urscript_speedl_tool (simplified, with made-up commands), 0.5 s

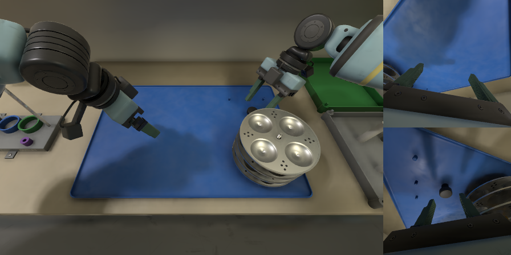R 198 381 345, -38 90 -21, 49 0 -87, 58. L -130 333 254, 24 94 24, -71 0 70, 110. Base. Head 0 56. Camera 443, 0 83 56, 100 0 0

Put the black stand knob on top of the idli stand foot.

right: speedl(in_tool([0.023, -0.001, 0.051, 0.00, 0.00, 0.00]), a=5)
right: rq_move(120)
left: speedl(in_tool([0.000, 0.000, 0.000, 0.00, 0.00, 0.00]), a=5)
left: rq_move(0)
set_base([0.000, 0.000, 0.000])
set_head([0.00, 0.00])
